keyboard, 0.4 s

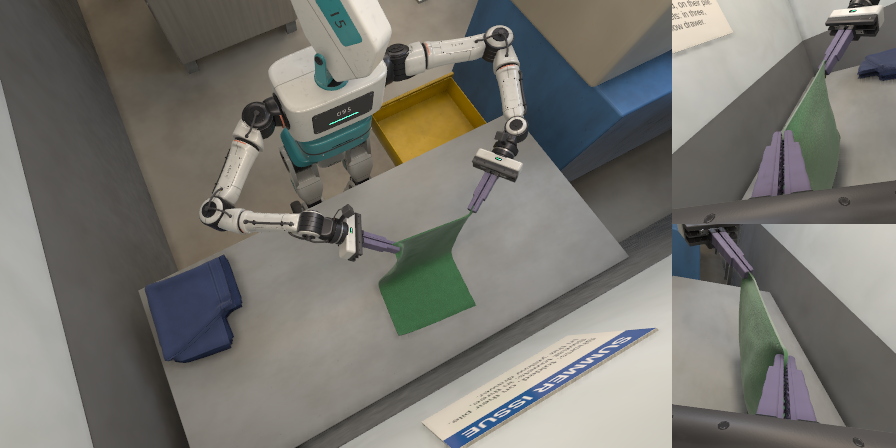R 141 1030 290, 88 46 -12, 0 -25 -97, 3. L 379 1023 408, -49 29 -82, -78 27 56, 3. Base. Camera 2154, -2 94 33, 100 2 0

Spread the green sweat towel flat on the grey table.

R> a17 f34 w33 k2 q5 j3 x3 L> a16 f35 w34 i2 e5 l4 x3
